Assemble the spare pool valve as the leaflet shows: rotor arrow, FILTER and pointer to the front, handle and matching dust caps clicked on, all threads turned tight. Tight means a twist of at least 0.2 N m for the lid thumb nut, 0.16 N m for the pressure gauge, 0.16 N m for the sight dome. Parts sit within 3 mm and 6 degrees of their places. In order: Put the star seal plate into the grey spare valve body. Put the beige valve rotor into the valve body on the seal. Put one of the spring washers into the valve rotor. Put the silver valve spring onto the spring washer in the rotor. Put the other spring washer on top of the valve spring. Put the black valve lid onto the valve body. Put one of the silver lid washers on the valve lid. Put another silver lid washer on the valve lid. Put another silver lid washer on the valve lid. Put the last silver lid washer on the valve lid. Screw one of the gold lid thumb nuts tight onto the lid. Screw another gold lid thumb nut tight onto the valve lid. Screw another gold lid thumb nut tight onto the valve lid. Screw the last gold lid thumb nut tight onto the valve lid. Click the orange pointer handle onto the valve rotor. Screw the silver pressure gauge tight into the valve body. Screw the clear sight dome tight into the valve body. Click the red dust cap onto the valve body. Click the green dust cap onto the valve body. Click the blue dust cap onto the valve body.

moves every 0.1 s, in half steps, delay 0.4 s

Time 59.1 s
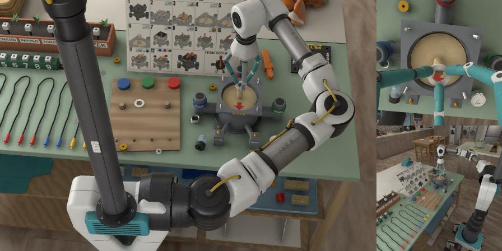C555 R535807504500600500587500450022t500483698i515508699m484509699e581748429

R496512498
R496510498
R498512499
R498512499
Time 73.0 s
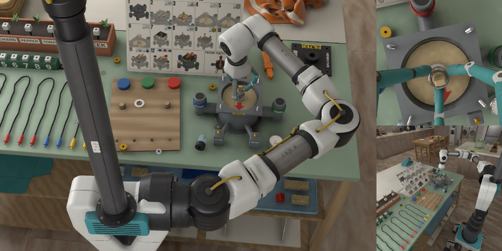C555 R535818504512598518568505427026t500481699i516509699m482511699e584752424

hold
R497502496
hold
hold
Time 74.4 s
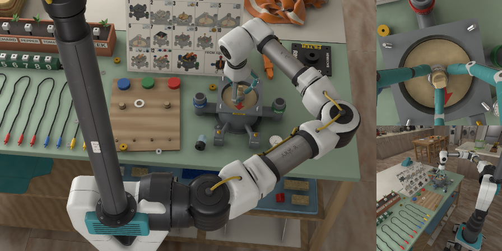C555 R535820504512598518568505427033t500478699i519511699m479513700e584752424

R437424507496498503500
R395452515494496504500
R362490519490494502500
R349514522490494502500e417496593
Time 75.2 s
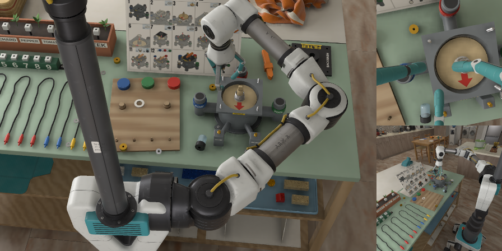C555 R515806507510599514570503428044t500472699i525514699m475514700e573746438

R355558519493494505500
R355562519493494505500
R360566519493494505500
R365570517493494505500
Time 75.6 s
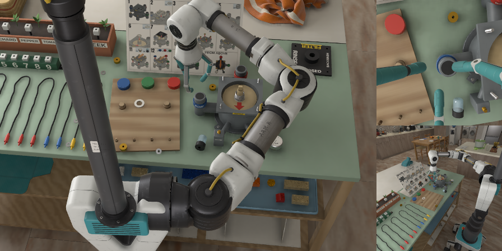C555 R487815510507599508572501431044t500472699i525514699m475514700e557748452

R379568517493494505500
R393566515493494505500
R412560513
R428556507496496503500
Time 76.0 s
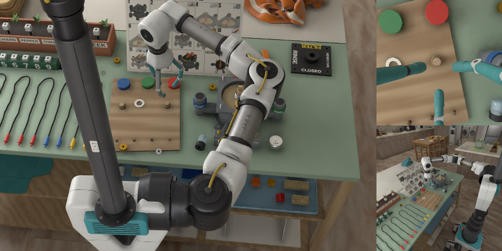C555 R464826513504600503574499433044t500472699i525514699m475514700e538754462

R449550504498498504500
R465542503
R482528500
hold
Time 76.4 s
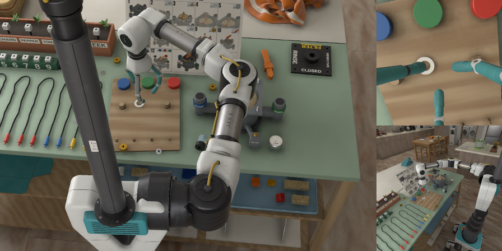C555 R450836515502600500576498435044t500472699i525514699m475514700e524761466

hold
hold
hold
R500500500
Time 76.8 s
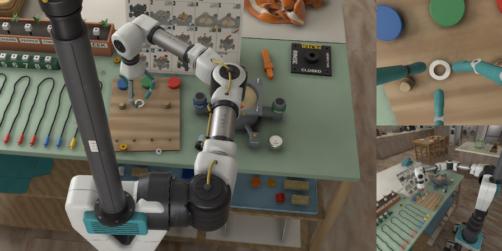C555 R446841516501600499576499435044t500472699i525514699m475514700e520764466

R502504501
R504506502
R503510499
R501510498
R499510497
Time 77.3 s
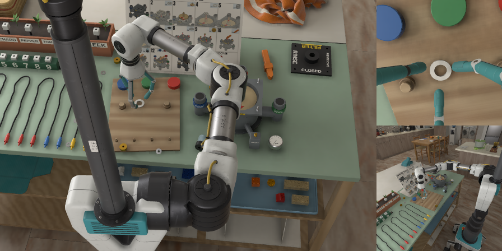C555 R447841516500600500576499435044t500472699i525514699m475514700e520764466

R498510499
R498510499
R498510499
R499510497
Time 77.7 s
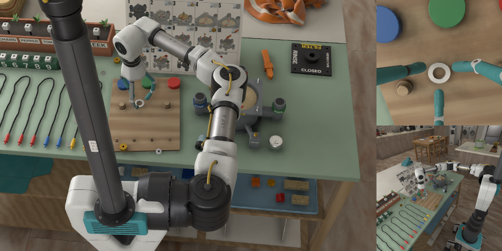C555 R447843516500600499576499435044t500472699i525514699m475514700e521765466

R499508497
R499506497
R498498499
hold
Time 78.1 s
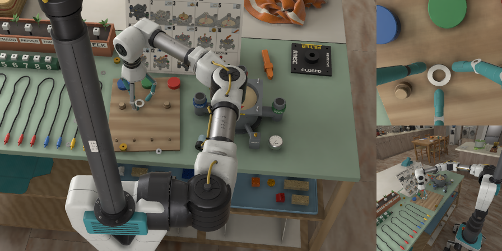C555 R447845516500600499576499435044t500472699i525514699m475514700e520766466

hold
hold
hold
hold
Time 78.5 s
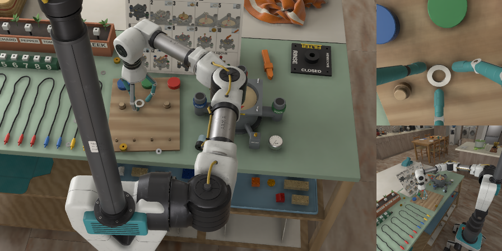C555 R447846516500600499576499435044t500472699i525514699m476514699e520766466

Rt500502500i498499500m502499500
Rt500505500i496498500m504498500
hold
Rt500505500i496498500m504498500
Rt500505500i496498500m504497500
Rt500505500i496498500m504497500
Rt500505500i496498500m504497500
Rt500499500i496498500m501500500
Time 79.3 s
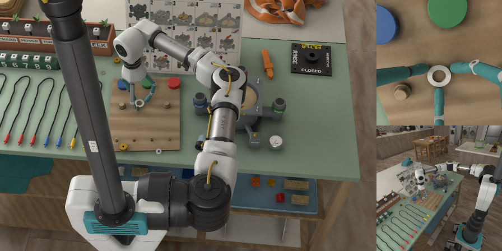C555 R447845516500600499576499435036t500477699i521512699m478513699e520766466

Rt500503499i496497499m506497498
Rt500507497i492495497m510494496
R497498496
R496488498t500506499i493496498m508495498
R496476498t500506499i492496498m508495498
R498474499t500507498i491495497m510494497
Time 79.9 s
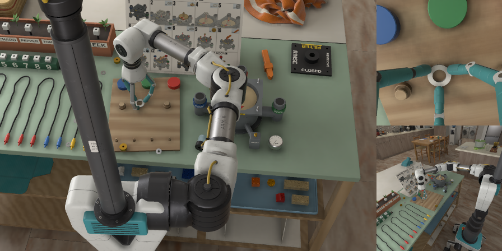C555 R447845516500600499576499435026t500482699i516509699m482511699e520766466

R499480497t500508497i490494496m511494496
Ri489493496m512493496
hold
hold
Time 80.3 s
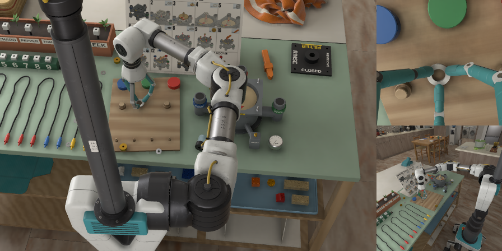C555 R447843516500600500576499435022t500484699i514509699m483509699e520765466

R506478496
R518456495
R544436492
R571426488
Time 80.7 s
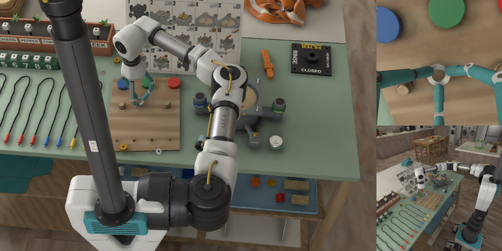C555 R447842516500600500576499435022t500484698i514509699m483509699e521765466

R600422482
R621418479
R636420477498502499500
R642424478
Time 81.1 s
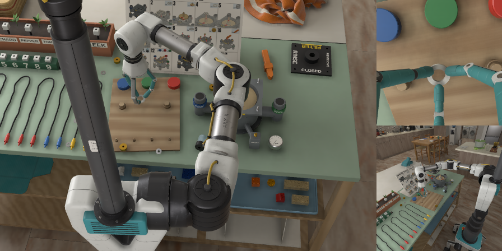C555 R453834515500600500576500435022t500484698i514509699m483509699e527760465

R645428477
R645432477
R647436476
R647440476500502500500
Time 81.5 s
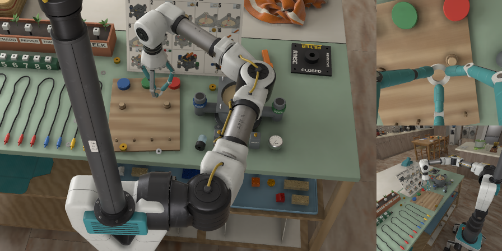C555 R474821512500600500576500435022t500484698i514509699m483509699e545755459

R647446476
R646450475
R636460477
R623468480499502497500
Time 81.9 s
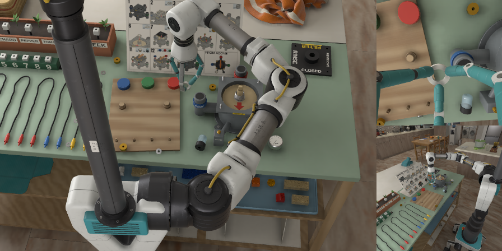C555 R499811509500600500576500434021t500484698i514509699m483509699e563751448

R604482482
R585496486
R559512489
R535522492
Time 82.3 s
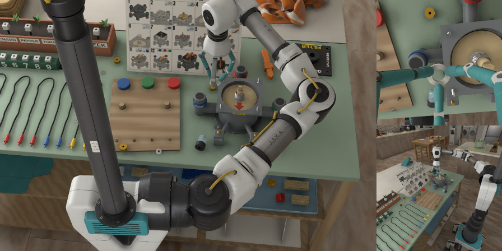C555 R522804505499600500575500434021t500484698i514508699m483509699e575749436

R515520496
hold
hold
hold
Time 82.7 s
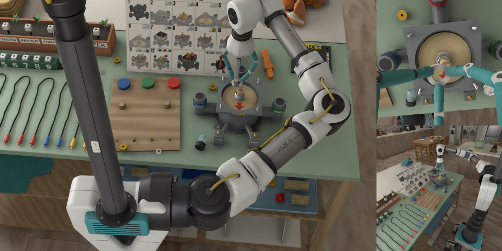C555 R534805504500600500575500433021t500484698i514508699m483509699e580750430

Rt500506499i494497498m507496498
Ri496498499
Rt500496503i503502504m496503504
Rt500497503m497502504
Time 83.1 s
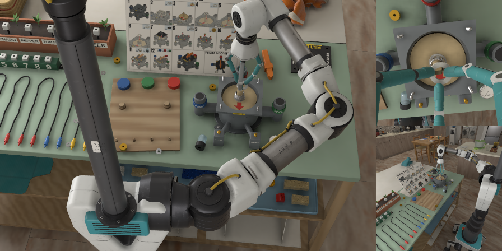C555 R535807504500600500574499433001t500491696i505503695m494503695e581750429

Rt500498503i501501503
Rt500502501i498499501m502499501
Rt500504500i496498500m504498500
Rt500505500i496498500m504498500
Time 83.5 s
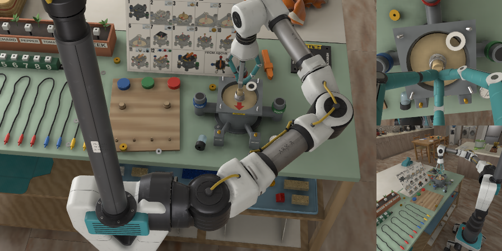C555 R535807504500600500574499433004t500491698i506503698m492504698e581750429

R496496498t500498500i503502500m499501500
R501488503t500491500i508505500m493504500
R507478508504496497500t500486500i513507500m488507500e501488498
R514478513507486490500t500484500i515508500m486508500e502486496
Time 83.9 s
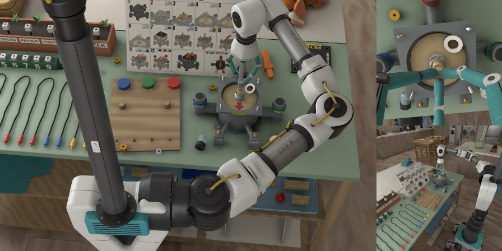C555 R535807504500600500574499433001t500493699i505503700m493504699e581750429

R517488515513474482500m490506500e503486495
R515508514518460471500e507496490
R512526512522450464500e508498488
R505540507520446459500
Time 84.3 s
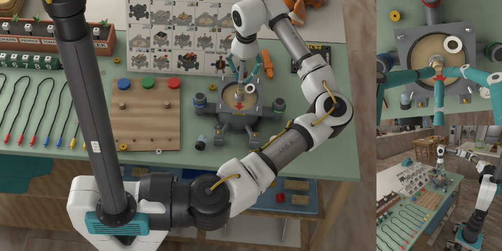C555 R536805505501600500575500434023t500481700i515509700m485509700e580749429

R501544503518450458500
R498542499513458464500
R497536496510470474500
R497524496506482483500
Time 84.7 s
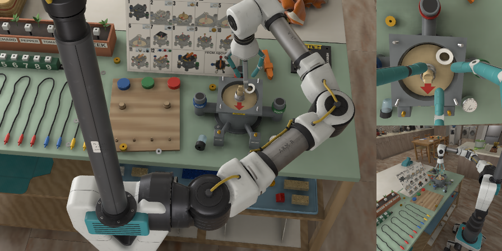C555 R540808508518597514589491455040t500473699i523513700m477513700e581748428

hold
hold
hold
R498498499
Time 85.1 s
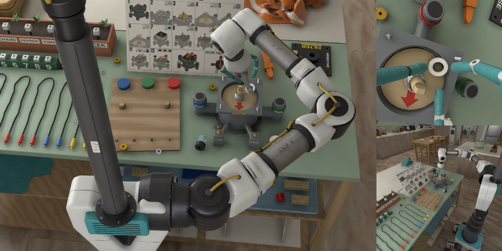C555 R541814509529592525593478472040t500473699i523513700m477513700e582749428

R498500499
R499504502
R499508502
R501510503
R502512501
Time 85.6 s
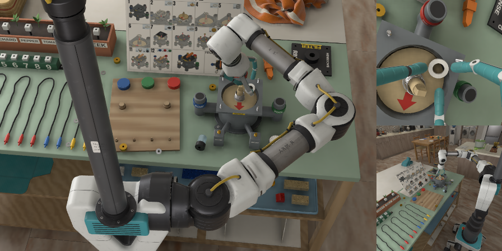C555 R541815509531591526593476474040t500473699i523513700m477513700e582749428

R502512501
R502510501
R502510501
R504510502
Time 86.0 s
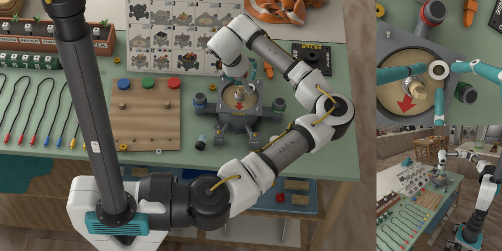C555 R541816510531591526593476474040t500473699i523513700m477513700e581750428

R504510502
R504510502
R501510503
R501510503
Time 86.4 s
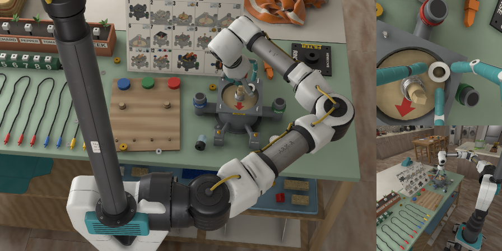C555 R542819510531591526593476474040t500473699i523513700m477513700e582751428

R501510503
hold
hold
hold
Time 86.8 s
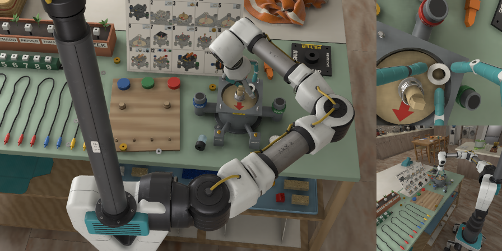C555 R543821511531591526593476474040t500473699i523513700m477513700e582752428

Rt500504500i496498500m504497500
Ri495498500
Rt500504500i495498500m505497500
R499500497t500504501i496497500m505498500
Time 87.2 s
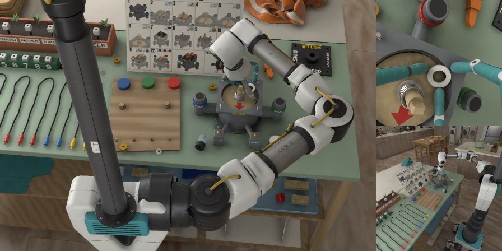C555 R543822511531591526593476474040t500474699i523513700m477513700e582752428

Rt500499501i499499500m501500500
Rt500503499i493496498m506497498
Rt500505497i490494496m509495496
Rt500506498m509495497
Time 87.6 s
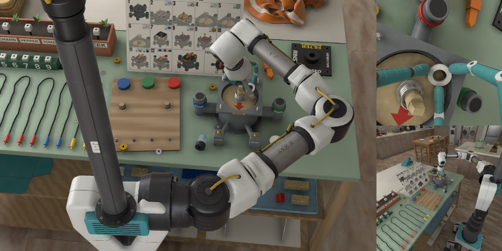C555 R543822511531591526593476474030t500479700i519511700m482511700e582752428

R497496496m507496498
R495490496m505498499
R494484495m506497498
R492480494m507497498
R490478493t500504499i492496498m508496498
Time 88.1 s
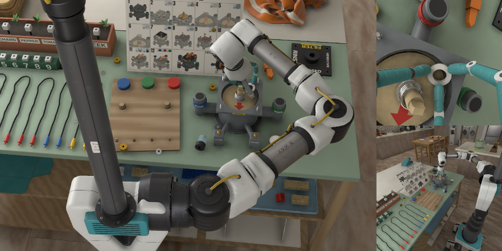C555 R543822511531591526593476474026t500480698i518510699m484509698e582752428

R492482494t500505498i491495497m510495497
Rt500506498i489495497m511494496
hold
Rt500505499i491496497m509496497
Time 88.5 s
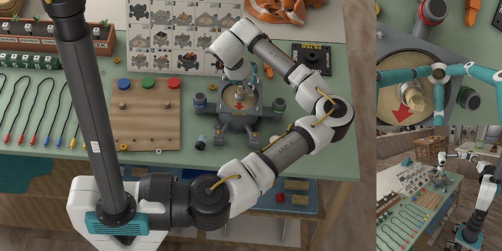C555 R542820511531591526593476474022t500482698i515508698m485508698e582751428

Rt500503500i493497498m507497498
Rt500503499
R498488499
R498474499
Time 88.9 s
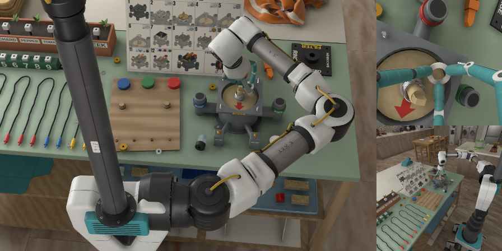C555 R542819510531591526593476474022t500482698i515508698m485508699e582751428

R496462498499500502500
R497454496
R497450496496500505500
R499448497494500508500
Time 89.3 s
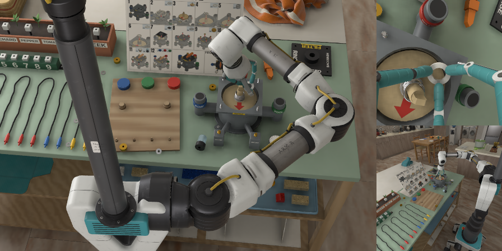C555 R542818510531591526593476474022t500482698i515508698m485508699e582750428

R495446496489498513500
R495448493482498518500
R490454488477498524500
R487464485474498530500
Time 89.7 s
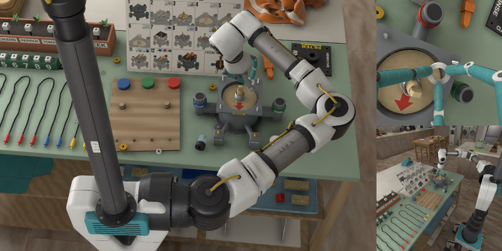C555 R542811510530592525594477474022t500482698i515508698m485508699e582748428

R483482481474498532500
R480496477474498532500
R479510479479498525500
R484514483485498517500
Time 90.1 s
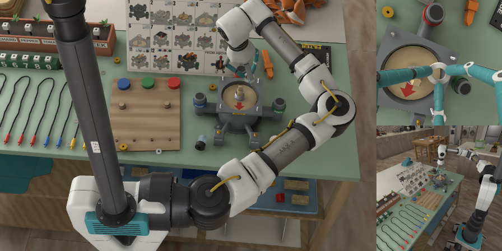C555 R540804509519597516596485477022t500482698i515508698m485508699e581747428

R487516489
R491516491
R494512495
hold
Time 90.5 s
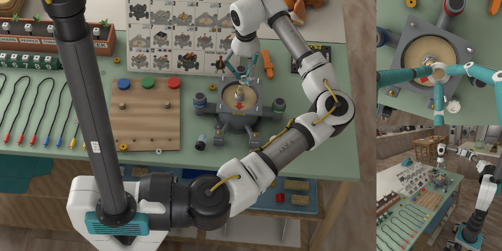C555 R536804505502600502598498479022t500482698i515508698m485508699e581749429

hold
hold
R497500496
hold
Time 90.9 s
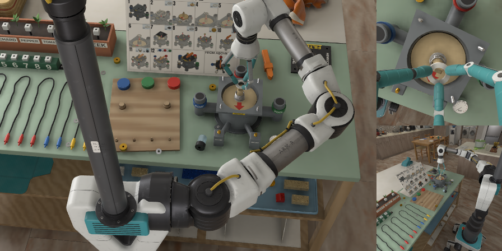C555 R535806504500600500598500480022t500482698i515508698m485508699e581750429

R496504498
R498506499
R498508499e500498500
R499510497
R497510496
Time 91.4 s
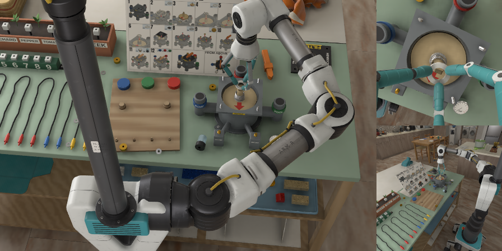C555 R535807503500600500598500480022t500482698i515508698m485508699e581750429

R497512496
R496512498
R498510499
R498510499
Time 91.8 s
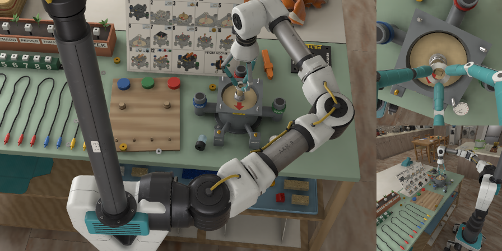C555 R535808503500600500598500480022t500482698i515508698m486508699e581750428

R499510497
R499512497
R497512496t500505499i493496498m507496498
R497496496t500505499i493496498m505497498
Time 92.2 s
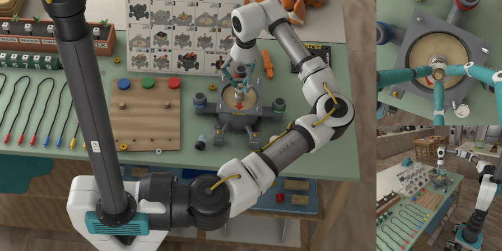C555 R535811503500600500598500480022t500482698i515508698m486508698e581751428

Rt500506499i492495498m506497498
hold
Rt500506499i492495498m507496498
hold
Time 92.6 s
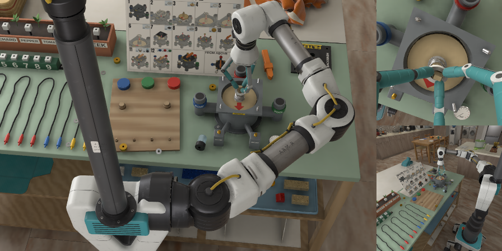C555 R535812504500600501598500480013t500485697i511507697m492505697e582751428

hold
R496490498t500507498i491495497
R496480498
R496470498
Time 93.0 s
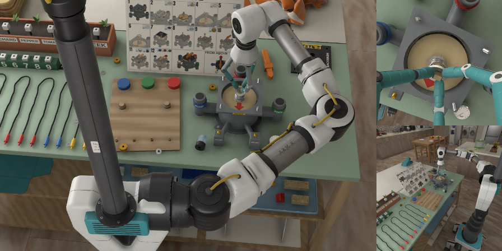C555 R535812503500600500598500480011t500486698i510506697m492504697e581751428

R497464496m508496497
R497472496
hold
R498490499
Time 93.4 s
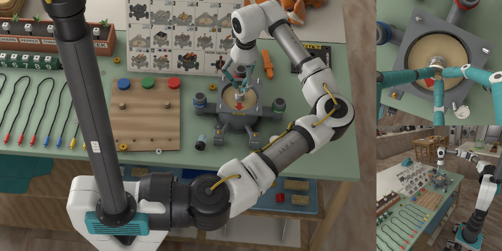C555 R535810504500600500598500480010t500487698i510506697m492504697e581750428

hold
hold
hold
R495494493512500495500i491496497
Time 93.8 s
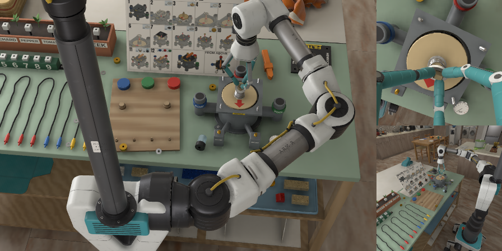C555 R535807503500600500598500480010t500487698i510506698m492504697e581749429

R494494490524500487500
R494494486534500481500
R494494486536500480500i492496497
R494494490528500484500
